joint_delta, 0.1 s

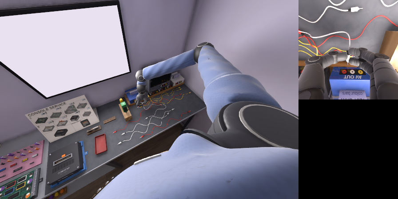R joints 79 45 -109 105 -64 -19 60, 682 -268 91, 7 -1 -100, 5 100 0, 2, tips 0 -13 159, 15 9 161, -15 12 161. Torso joints 937. Base. Head -29 52. Camera 124 -43 926, 54 -29 -79, -48 -88 0

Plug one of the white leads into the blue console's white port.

R492471503455513507449498t500517488i500484490m500485491 B500500500
